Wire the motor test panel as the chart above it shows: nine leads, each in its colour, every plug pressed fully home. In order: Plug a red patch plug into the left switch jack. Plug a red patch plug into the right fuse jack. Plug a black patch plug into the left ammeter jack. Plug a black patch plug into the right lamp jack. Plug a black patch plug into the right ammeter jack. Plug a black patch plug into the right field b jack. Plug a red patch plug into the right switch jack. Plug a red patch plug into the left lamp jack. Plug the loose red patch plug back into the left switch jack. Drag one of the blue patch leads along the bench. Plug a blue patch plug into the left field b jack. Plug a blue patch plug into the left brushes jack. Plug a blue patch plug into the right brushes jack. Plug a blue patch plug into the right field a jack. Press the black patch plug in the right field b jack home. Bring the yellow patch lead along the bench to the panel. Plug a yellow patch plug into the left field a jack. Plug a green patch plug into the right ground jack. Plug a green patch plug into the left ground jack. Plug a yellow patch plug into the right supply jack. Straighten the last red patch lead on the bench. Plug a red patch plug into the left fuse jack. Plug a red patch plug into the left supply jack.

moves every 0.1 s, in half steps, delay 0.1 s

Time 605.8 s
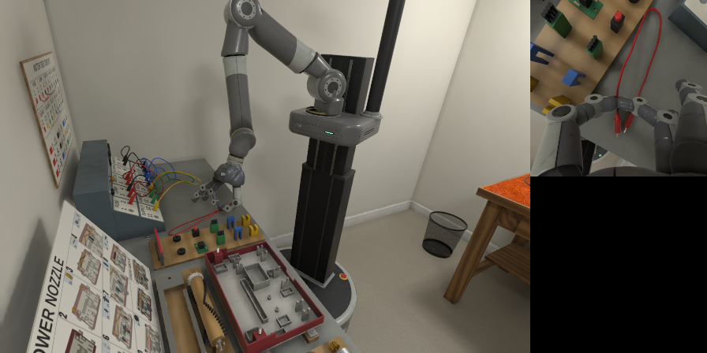C526 R468640473474594476417491554000t500487658i530601673m500506661r470602673e481478505

R501496542500536500500i500498501m500492495r500497501
R492500547500536500500t500505497i500496502m500491494r500495502
R488506547500534500500i500495502m500490494r500495503
R484510548500534500500t500506497i500495502m500489493r500496502
R482516548502530499500e488514508
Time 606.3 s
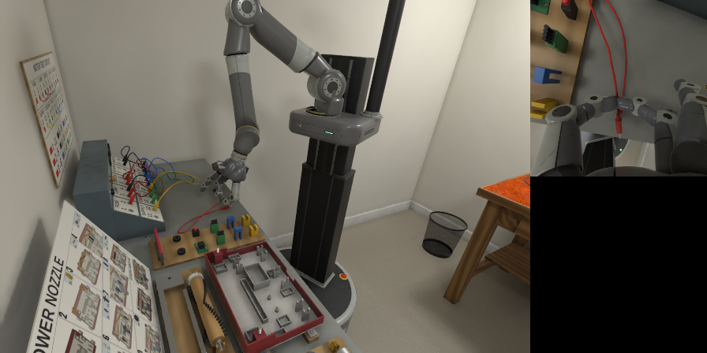C526 R467640485468594485440492580000t500487658i530598675m500506661r470598674e481477509

R480522544502522499500r500498501e486520512
R480526540500514500500i500499501r500499501e482526518
R482528531t500505497i500499501m500490494r500499501e480528519
R489528522t500503498m500493496e480530519
R493528513i500502499m500494496r500503499
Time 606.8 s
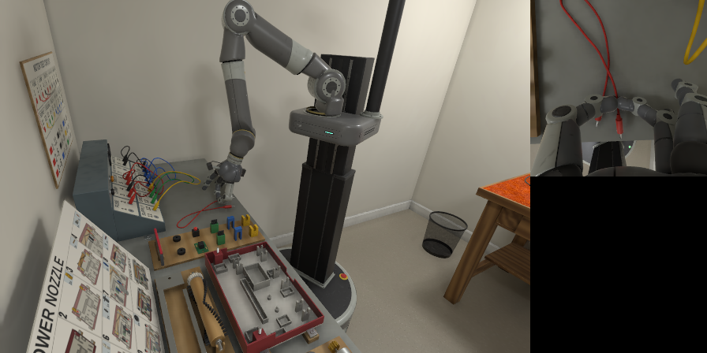C526 R461646497466594492456492589000t500487658i530595676m500506661r470595676e476483513

R494522505501500502500i500505498m500493496r500505498
R498516501t500504498i500504498m500492495r500501499
Ri500501499r500497501
Rt500505497i500498501m500490494
Rt500506497i500497501m500489493r500493504
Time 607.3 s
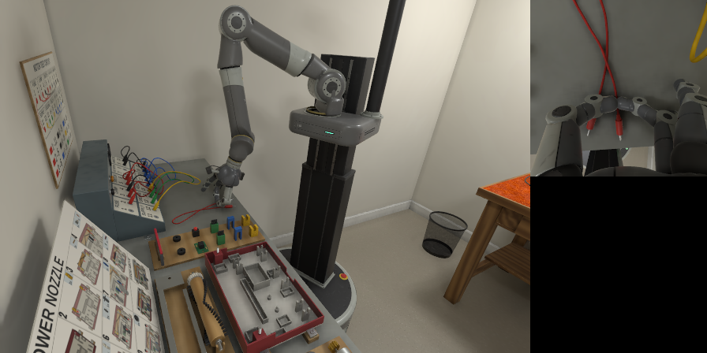C526 R460650498465593494456489589000t500487658i530599675m500506662r470603672e474487512

R500506500r500494503
Rt500504497i500503499m500493494r500497502
Rt500498499i500515492m500503497r500506497
Rt500492500i500521487m500512499r500513492
Rt500490500i500521486m500514499r500511493
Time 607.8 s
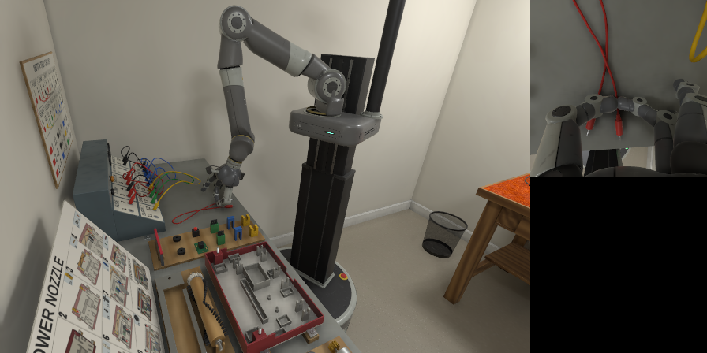C526 R460650499465593495456489589000t500487657i530601674m500506661r470604672e474487511

Rt500490501i500515489r500510493
Rt500492500i500510492r500515488
Rr500511491
hold
R500492500t500499501r500501499
